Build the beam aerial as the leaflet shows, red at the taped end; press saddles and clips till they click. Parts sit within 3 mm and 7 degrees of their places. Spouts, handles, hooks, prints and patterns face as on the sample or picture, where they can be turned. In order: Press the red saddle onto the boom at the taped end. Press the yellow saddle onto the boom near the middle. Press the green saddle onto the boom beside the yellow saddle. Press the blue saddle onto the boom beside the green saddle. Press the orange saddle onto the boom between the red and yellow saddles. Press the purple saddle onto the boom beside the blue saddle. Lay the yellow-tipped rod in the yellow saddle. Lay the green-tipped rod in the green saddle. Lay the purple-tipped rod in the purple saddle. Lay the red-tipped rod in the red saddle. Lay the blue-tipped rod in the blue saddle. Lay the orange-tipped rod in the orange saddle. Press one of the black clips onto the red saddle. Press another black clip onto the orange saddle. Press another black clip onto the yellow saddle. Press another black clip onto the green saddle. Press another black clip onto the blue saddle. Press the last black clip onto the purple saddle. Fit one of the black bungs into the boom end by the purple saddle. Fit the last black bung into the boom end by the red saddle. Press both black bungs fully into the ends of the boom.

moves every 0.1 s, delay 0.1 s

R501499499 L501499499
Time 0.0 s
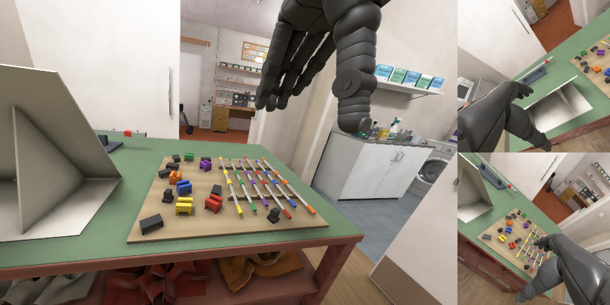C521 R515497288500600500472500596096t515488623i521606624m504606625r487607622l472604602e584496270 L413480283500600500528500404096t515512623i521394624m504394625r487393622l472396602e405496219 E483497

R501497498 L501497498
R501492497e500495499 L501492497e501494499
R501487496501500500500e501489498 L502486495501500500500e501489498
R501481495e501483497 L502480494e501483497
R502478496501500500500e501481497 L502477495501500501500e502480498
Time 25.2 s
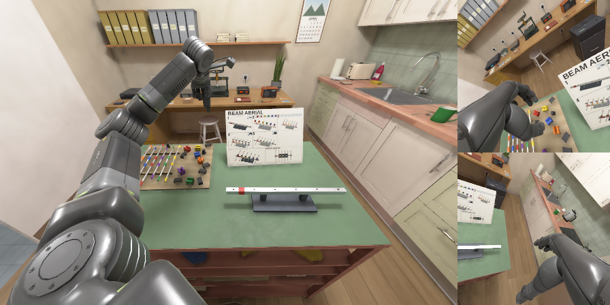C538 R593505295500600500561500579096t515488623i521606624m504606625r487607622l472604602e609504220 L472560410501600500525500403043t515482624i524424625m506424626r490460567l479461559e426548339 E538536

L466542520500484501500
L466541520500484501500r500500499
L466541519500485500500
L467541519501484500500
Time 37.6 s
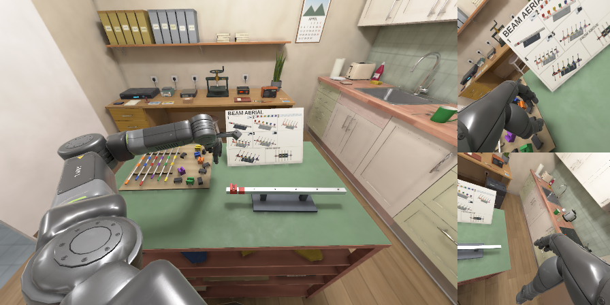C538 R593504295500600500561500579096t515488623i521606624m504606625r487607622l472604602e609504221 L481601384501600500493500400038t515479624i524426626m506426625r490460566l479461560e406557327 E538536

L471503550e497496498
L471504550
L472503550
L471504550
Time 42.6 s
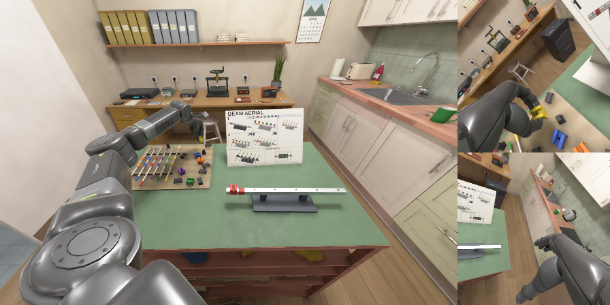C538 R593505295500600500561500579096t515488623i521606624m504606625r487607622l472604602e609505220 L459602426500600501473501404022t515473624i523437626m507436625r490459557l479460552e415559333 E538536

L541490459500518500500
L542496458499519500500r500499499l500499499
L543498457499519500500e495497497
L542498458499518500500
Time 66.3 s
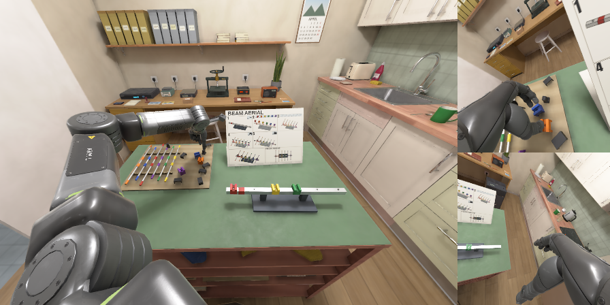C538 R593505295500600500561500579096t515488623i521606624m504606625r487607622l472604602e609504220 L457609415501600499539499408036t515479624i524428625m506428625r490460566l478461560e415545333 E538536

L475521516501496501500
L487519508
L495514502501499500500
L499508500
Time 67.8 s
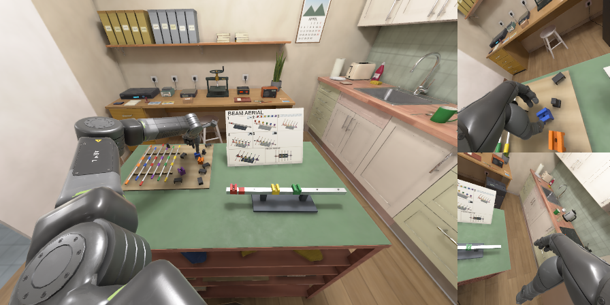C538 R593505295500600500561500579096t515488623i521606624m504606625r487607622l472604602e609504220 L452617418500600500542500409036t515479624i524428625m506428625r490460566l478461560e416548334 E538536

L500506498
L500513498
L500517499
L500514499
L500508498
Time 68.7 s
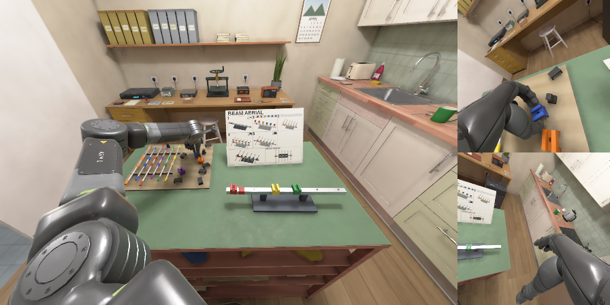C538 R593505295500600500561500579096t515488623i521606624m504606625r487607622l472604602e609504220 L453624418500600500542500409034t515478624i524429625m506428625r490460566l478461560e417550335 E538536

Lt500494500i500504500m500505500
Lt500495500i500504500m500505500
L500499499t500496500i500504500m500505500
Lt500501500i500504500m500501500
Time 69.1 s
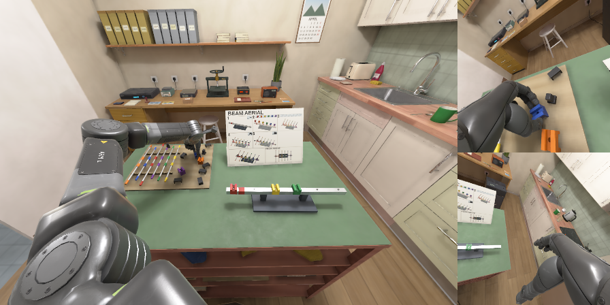C538 R593505295500600500561500579096t515488623i521606624m504606625r487607622l472604602e609504220 L453624418500600500542500409025t515473625i524433625m506433626r490460566l478461560e417550335 E538536

Lt500495499i499501500m500502499
Lt501488497i499503499m500505498r500500498l501500498
Lt502481494i499506498m500507497r500500497
Li499507498m500508497r500500497l501500497
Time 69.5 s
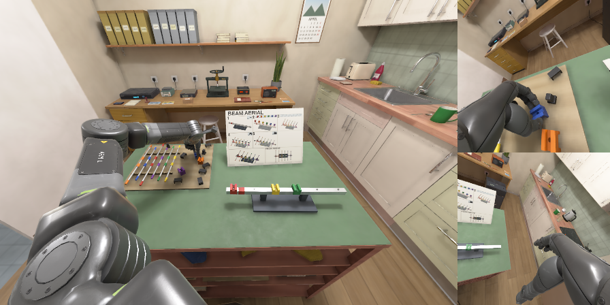C538 R593505295500600500561500579096t515488623i521606624m504606625r487607622l472604602e609504220 L453624418500600500542500409022t515471624i524434625m506434625r490460564l479461558e417550335 E538536

Lt501483495i499508498m500509497r500500497
Lr500500497l501500497
L500494498r500500497
L500486498r500500497l500500498e498494500
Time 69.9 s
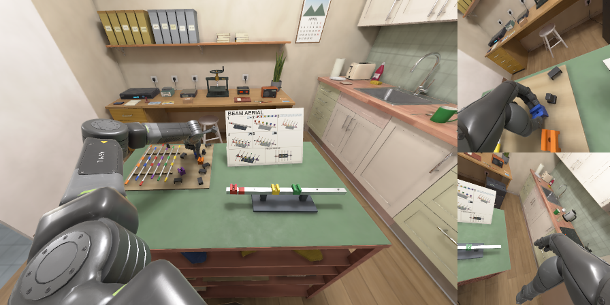C538 R593505295500600500561500579096t515488623i521606624m504606625r487607622l472604602e609504220 L453624418500600500542500409022t515471624i524434625m507434625r490460561l479461555e417550335 E538536

L503475498500501500500r500499497l500500498
L506464496500503500500
L512457492500508500500r500499498l500499498
L520455487500514500500
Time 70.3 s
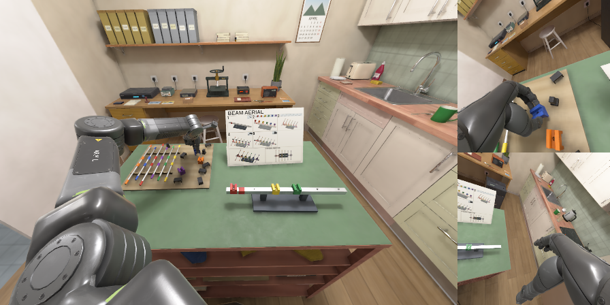C538 R593504295500600500561500579096t515488623i521606624m504606625r487607622l472604602e609504220 L455612416500600500537500407022t515471624i524434625m507434625r490460558l479460553e414546333 E538536

L529461482500519500500
L537470478500520500500r500499499l500499499
L542480475500520500500e500493499
L545488474500520500500
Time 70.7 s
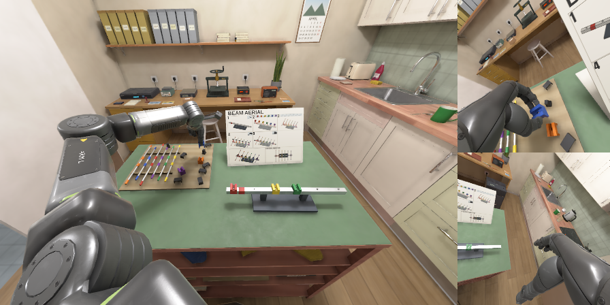C538 R593504295500600500561500579096t515488623i521606624m504606625r487607622l472604602e609504220 L466600410500600500516500401022t515471624i524434625m507434625r490459557l478459551e412544331 E538536

L547494473500521500500r499498499l500499500
L547498472500521500500
L547498472500521500500
L547498473499520500500
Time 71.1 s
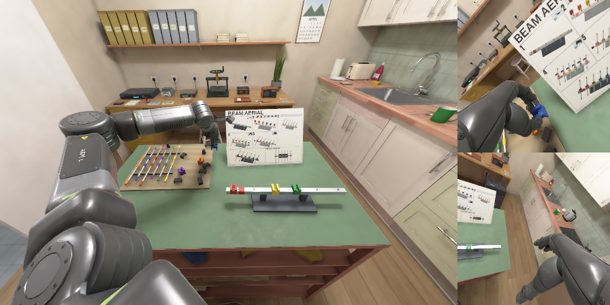C538 R593505295500600500561500579096t515488623i521606624m504606625r487607622l472604602e609504220 L487599399500600501484501401022t515471624i524434625m507434625r490457556l478458551e415543333 E538536

L547499473499520500500e516491508
L547498473500520500500
L546498473500520499500
L546498472500521499500
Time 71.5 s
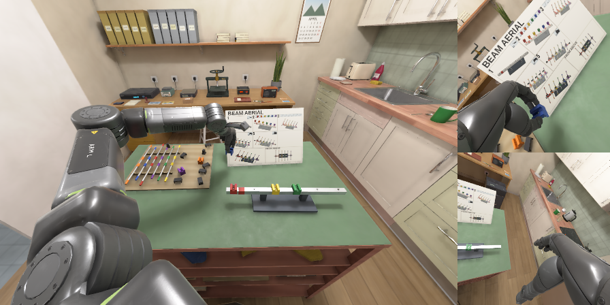C538 R593505295500600500561500579096t515488623i521606624m504606625r487607622l472604602e609504220 L503598390499600500460500408022t515471624i524434625m507434625r490457556l478458551e422540337 E538536

L546498472500521499500
L547498472500521500500
L547498472500520500500e530493510
L547498473500520500500e531492509
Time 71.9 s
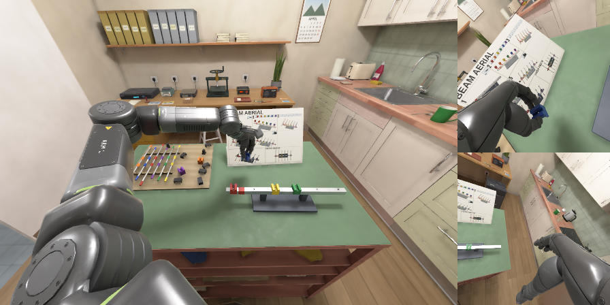C538 R593505295500600500561500579096t515488623i521606624m504606625r487607622l472604602e609504220 L521598379500600500436500423022t515471624i524434625m507434625r490457556l478458551e432539341 E538536

L546498473500520499500e531495508
L547499472500521499500e532496507
L546498472500521500500
L546497473500520500500
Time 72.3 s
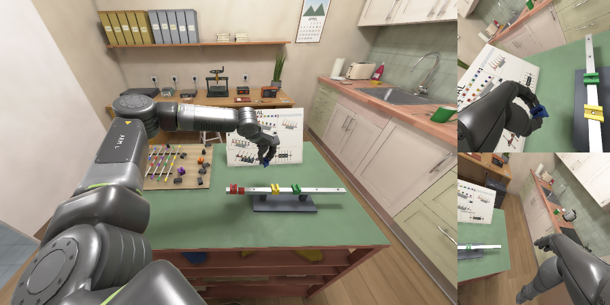C538 R593505295500600500561500579096t515488623i521606624m504606625r487607622l472604602e608504220 L540598369500600500417500444022t515471624i524434625m507434625r490457556l478458551e444536344 E538536

L546498473500520500500
L546499473500520499500
L546499473500520499500e542503501
L546499472500520499500
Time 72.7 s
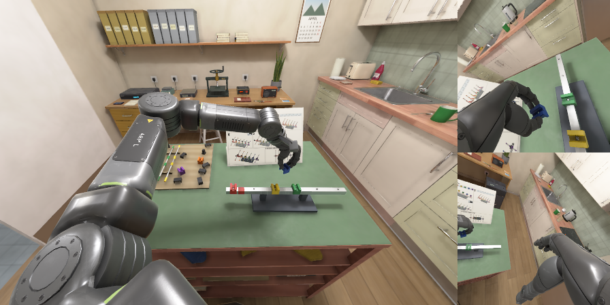C538 R593505295500600500561500579096t515488623i521606624m504606625r487607622l472604602e608504220 L560598358500600500404499472022t515471624i524434625m507434625r490457556l478458551e460538345 E538536

L545500473500520500500
L542504474500519500500
L536506479500516499500
L527508484500512499500
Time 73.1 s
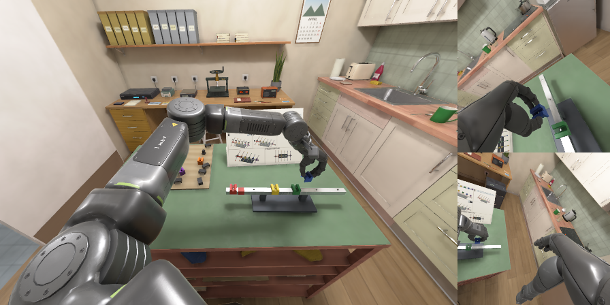C538 R593505295500600500561500579096t515488623i521606624m504606625r487607622l472604602e608504220 L577600348499600500400499497022t515471624i524434625m507434625r490457556l478458551e476543344 E538536

L517509490500508499500
L509509494
L503507497e505502499
L500503498
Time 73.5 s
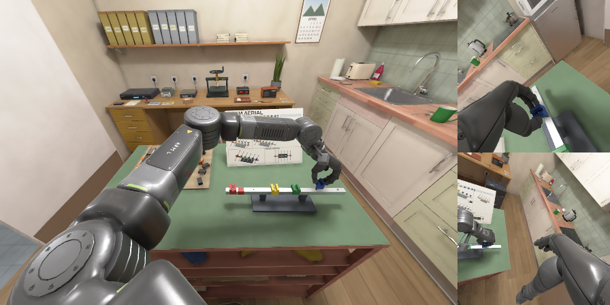C538 R593505295500600500561500579096t515488623i521606624m504606625r487607622l472604602e608504220 L582604346500600500400500505022t515471624i524434625m507434625r490457556l478458551e481546343 E538536

L499501499m499510496
hold
hold
hold
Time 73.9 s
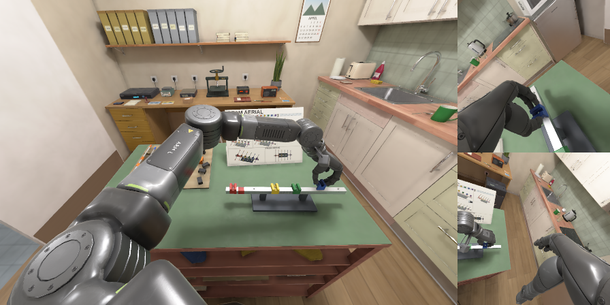C538 R593504295500600500561500579096t515488623i521606624m504606625r487607622l472604602e608504220 L582604345500600500400500504022t515471624i524434625m506434625r490457556l478458551e481545343 E538536

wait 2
L498499500
hold
L498499500
hold
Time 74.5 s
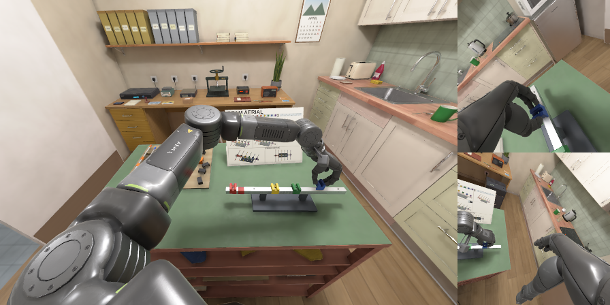C538 R593504295500600500561500579096t515488623i521606624m504606625r487607622l472604602e608504220 L582604346500600500400500504022t515471624i524434625m506434625r490457556l478458551e481545343 E538536

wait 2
L499506499
L499512498500499500500
L499515498
L499511499
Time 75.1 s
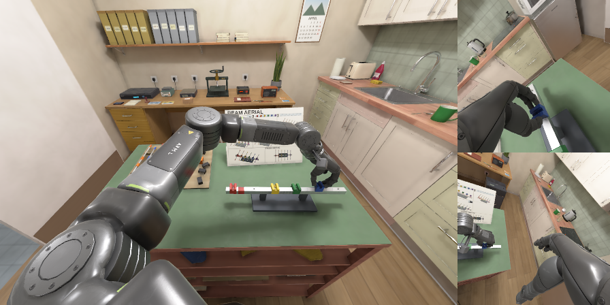C538 R593504295500600500561500579096t515488623i521606624m504606625r487607622l472604602e608504220 L582608345500600499400500504022t515471624i524434625m506434625r490457556l478458551e481547343 E538536

L499507500
hold
L499500499
hold
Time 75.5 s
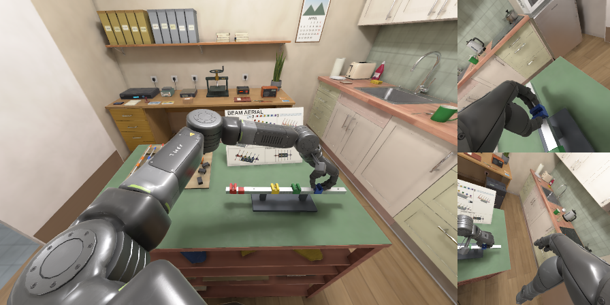C538 R593504295500600500561500579096t515488623i521606624m504606625r487607622l472604602e608504220 L582609346500600500400500504022t515471624i524434625m506434625r490457556l478458551e481548343 E538536

hold
L499502499t502474490i499513495m499514494r500500501
L499504499t505461482i497520493m499520491
L499506499t505460481i497520493
L499508500m500520491r500500499
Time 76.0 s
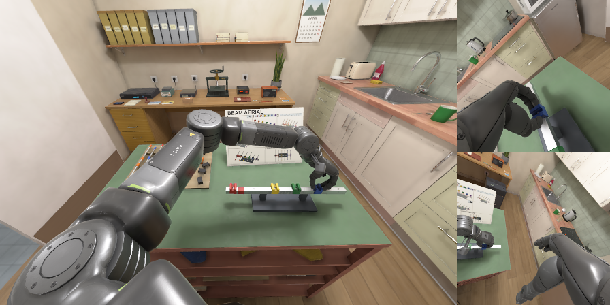C538 R593504295500600500561500579096t515488623i521606624m504606625r487607622l472604602e608504221 L582610346501600500400501503020t515471624i523435625m505435625r490457557l478458551e481549343 E538536

L499510500
L499512500
L499512499
Lt505459480
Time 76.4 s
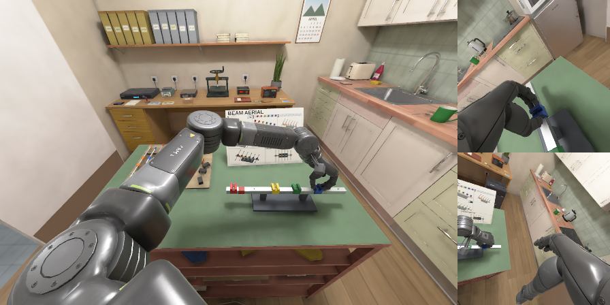C538 R593504295500600500561500579096t515488623i521606624m504606625r487607622l472604602e609504221 L583610346501600500400501503020t515471624i524435625m507435625r490457556l478458551e482549344 E538536

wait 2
L499505499t502478492i499510497m499510496
L499499499t500501500i500501500m500501500
L499498499i500499500m500499500
Lt500501500i500499500m500499500
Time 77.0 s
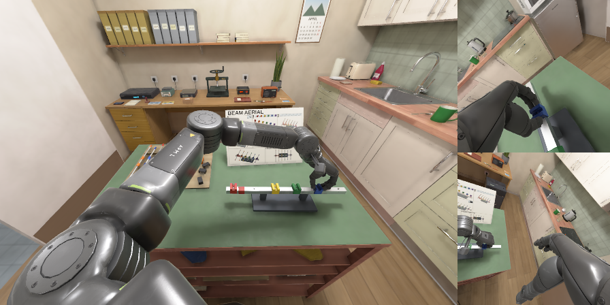C538 R593504295500600500561500579096t515488623i521606624m504606625r487607622l472604602e608504221 L582610346500600500400500503023t515473624i524434625m507435625r490457556l478458551e481549343 E538536

Lt500501500i500498500m500498500
Lt500501500i500497500m500497500
Lt500509500i499490500m500491500r500501504l501502502
Li500490500m499491500l500501503
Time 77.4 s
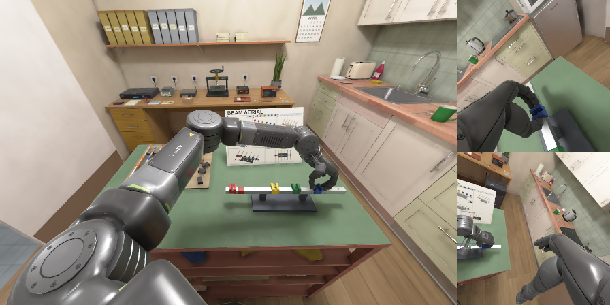C538 R593504294500600500561500579096t515488623i521606624m504606625r487607622l472604602e608504220 L582610345500600500400500504031t515476624i524429625m507430625r490458557l478459552e481549343 E538536

Li500494500m499494500r500503504l501502505
Li500500501r500501505l500501504
Li500501500r500501505l500500502
Li500501500r500500504l500500502
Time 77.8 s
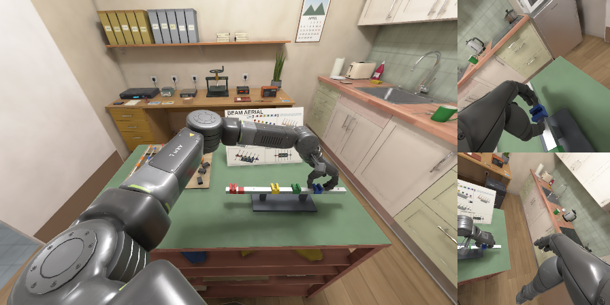C538 R593504295500600500561500579096t515488623i521606624m504606625r487607622l472604602e608504220 L582610345500600499400500504044t515482624i524424626m506424625r490460563l478461556e481549343 E538536

L499496500
L498490500l501500502e499493500
L493482502500498500500r500500501e494488501
L483475507500495500500e483482503
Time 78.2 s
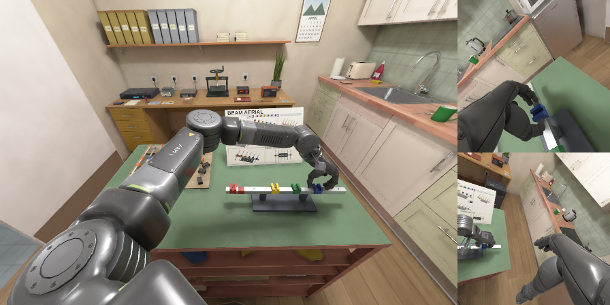C538 R593504294500600500561500579096t515488623i521606624m504606625r487607622l472604602e608504220 L581607346500600499400500503044t515483624i524424625m506424625r490460566l479460559e480546343 E538536

L471474514501490500500l500501501
L458481520500486500500
L450489524500483500500
L446496526500481500500e452491503
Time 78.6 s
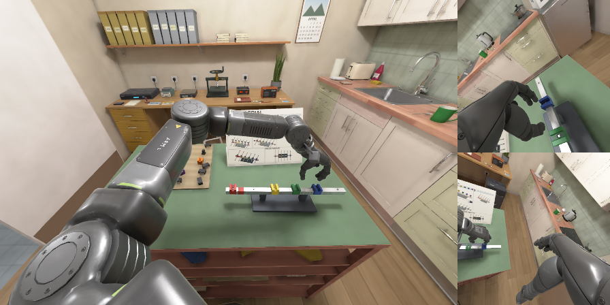C538 R593505295500600500561500579096t515488623i521606624m504606625r487607622l472604602e608504220 L566600353500600500401500485044t515483624i524424625m506424625r490460566l478461560e465540345 E538536

L446500526500481501500e454493500
L446502526500481501500e452494497
L447503525500481501500
L447502525500481500500
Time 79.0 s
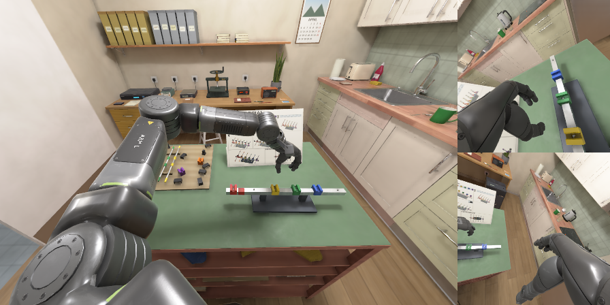C538 R593505295500600500561500579096t515488623i521606624m504606625r487607622l472604602e608504220 L545600364500600500408500460044t515483624i524424625m506424625r490460566l478461560e446538344 E538536

L447502525500482500500
L447503525500482500500
L447503526500481501500e461504488
L448503526500481501500e464504487
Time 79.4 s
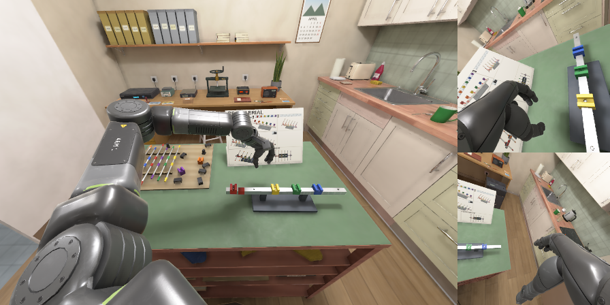C538 R593505295500600500561500579096t515488623i521606624m504606625r487607622l472604602e609504220 L527602373501600500419501441044t515483624i524424625m506424625r490460566l478461560e429541340 E538536

L448502525500481501500e466506486
L447502525500481500500e468507485
L447502525500482500500
L447502525500482500500
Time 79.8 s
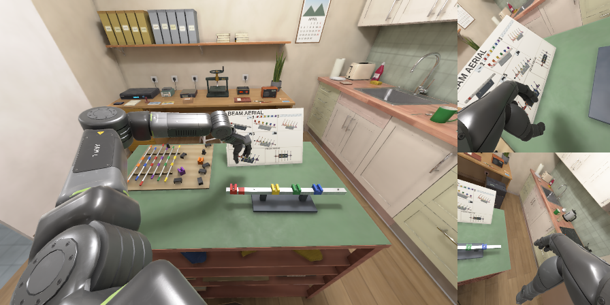C538 R593505295500600500561500579096t515488623i521606624m504606625r487607622l472604602e609504220 L503603384501600500440500420044t515483624i524424625m506424625r490460566l478461560e416543334 E538536

L448503525500481501500
L448503525501481501500
L448503525501481501500
L448504525500482500500
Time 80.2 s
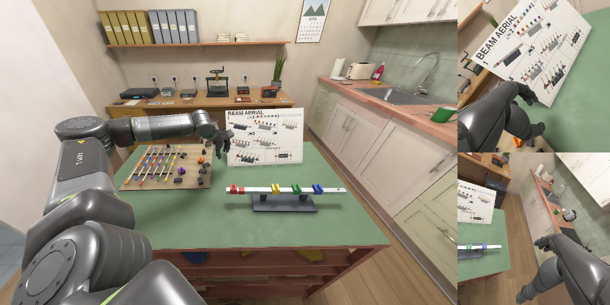C538 R593505295500600500561500579096t515488623i521606624m504606625r487607622l472604602e609504220 L482605395500600500462500407044t515483624i524424625m506424625r490460566l478461560e407548328 E538536

L449507525500482500500
L453513523500483501500
L461518519500484501500
L473520513501487500500
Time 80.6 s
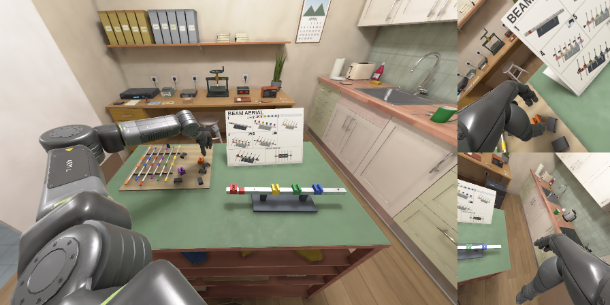C538 R593505295500600500561500579096t515488623i521606624m504606625r487607622l472604602e609504220 L465609403500600499483500401044t515483624i524424625m506424625r490460566l478461560e404550325 E538536

L484519507501491500500
L492515503
L498510501
L500506499
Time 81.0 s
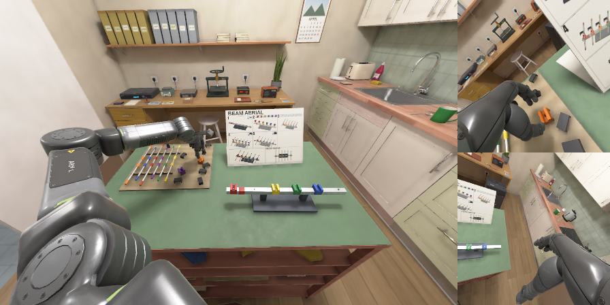C538 R593505295500600500561500579096t515488623i521606624m504606625r487607622l472604602e609504220 L459616406500600500493500400044t515483624i524424625m506424625r490460566l478461560e404551325 E538536

hold
hold
L500499499
hold
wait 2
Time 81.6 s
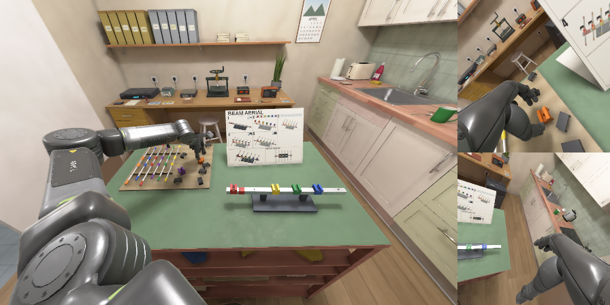C538 R593505295500600500561500579096t515488623i521606624m504606625r487607622l472604602e609504220 L459618406500600500493500400044t515483624i524424625m506424625r490460566l478461560e404551325 E538536

hold
L501498499
L502498499
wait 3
L501507498500499500500e502498502
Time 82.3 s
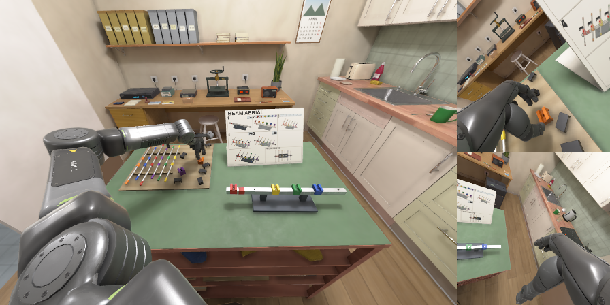C538 R593505295500600500561500579096t515488623i521606624m504606625r487607622l472604602e609504220 L459618406500600500493500400044t515483624i524424625m506424625r490460566l478461560e404551326 E538536

L501515497500498500500e504499505
L500519498e504499504
L500516499
L501508499
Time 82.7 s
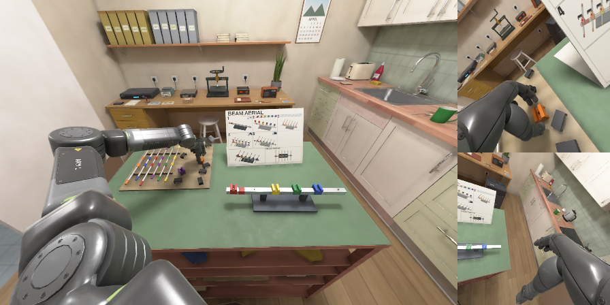C538 R593505295500600500561500579096t515488623i521606624m504606625r487607622l472604602e609504220 L459625406500600500495500400044t515483624i524424625m506424625r490460566l478461560e406551327 E538536

L501503499t500497500i500503500m500502500
L500500499t500495500i500505500m500505500
Li500505500
Lt500496500i500505500m500505500
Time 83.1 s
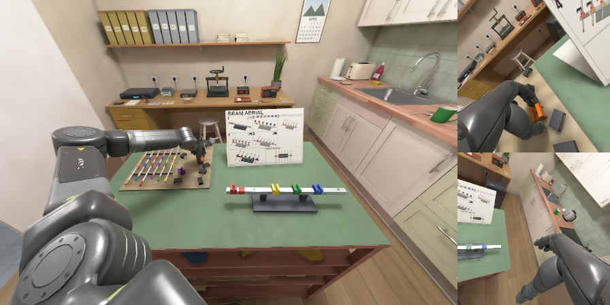C538 R593505295500600500561500579096t515488623i521606624m504606625r487607622l472604602e609504220 L459626406500600500495500400035t515479624i524429625m506428625r490460566l478461560e406551327 E538536

Lt500496500i500505500m500505500
Lt500496500i500505500m500504500
Lt499496500i500505500m500505500
Lt500501500i499500500m500505500
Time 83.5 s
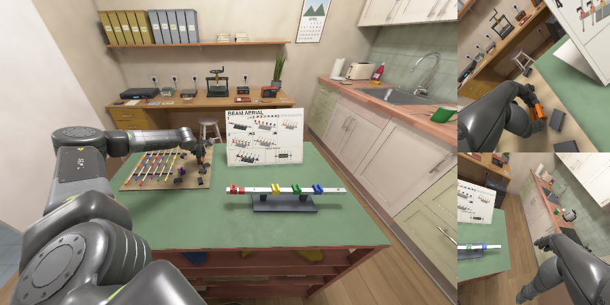C538 R593505295500600500561500579096t515488623i521606624m504606625r487607622l472604602e609504220 L459626406500600500495500400028t515476625i524434626m506433625r490460566l478461560e406551327 E538536

Lt500495499i499502499m500501499
Lt501488497i499505498m500503498r500500497l501499498
Lt501481495i499508498m500505497
Lm500507498r500500497l501499497
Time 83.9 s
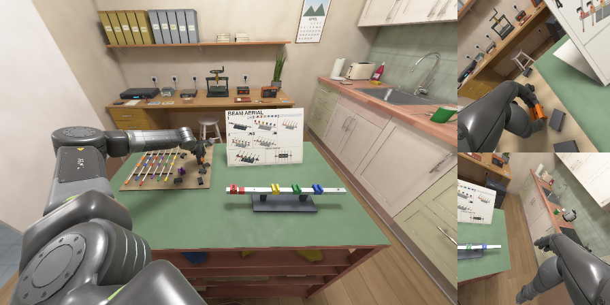C538 R593505295500600500561500579096t515488623i521606624m504606625r487607622l472604602e609504220 L459626406500600500495500400025t515474624i523434625m507433625r490460564l479460558e406551327 E538536

L501495499i499509498r500500497
L501487499t502484496r500500497l500500498
L502474498r500500497l500500498
L504462495r500500497l500500498
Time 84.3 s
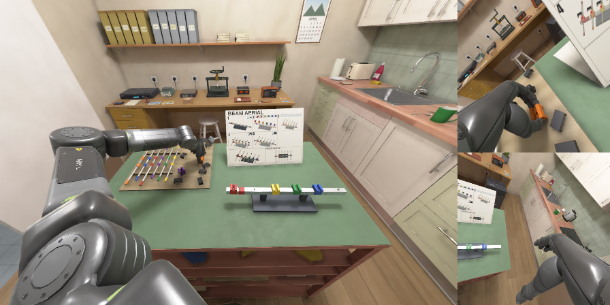C538 R593505295500600500561500579096t515488623i521606624m504606625r487607622l472604602e609504220 L460619406500600500495500400025t515474624i523434625m507434625r490460560l479460555e405551326 E538536

L511454489
L519451481500499501500r500499497l500499498
L529457472
L537468465
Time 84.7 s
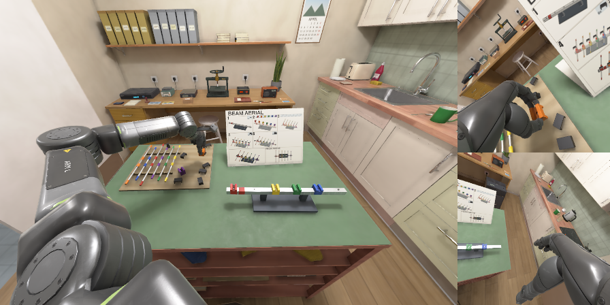C538 R593505295500600500561500579096t515488623i521606624m504606625r487607622l472604602e609504220 L466604400500600501496501400025t515474624i523434625m507434625r490459558l478459553e403549325 E538536

L542481460499499500500r500499499l500499498
L544490458e514489510
L544497457e520487514
L545499457500499500500r499499499
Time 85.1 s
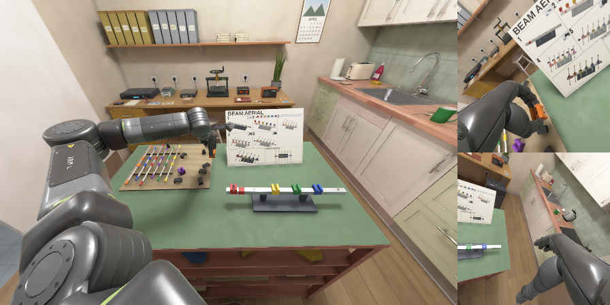C538 R593505295500600500561500579096t515488623i521606624m504606625r487607622l472604602e609504220 L483599384500600500497500400025t515474624i523434625m507434625r490458557l478458551e408545329 E538536

L545500457
L545499456500499500500
L544499457e539485519
L545499456499499500500
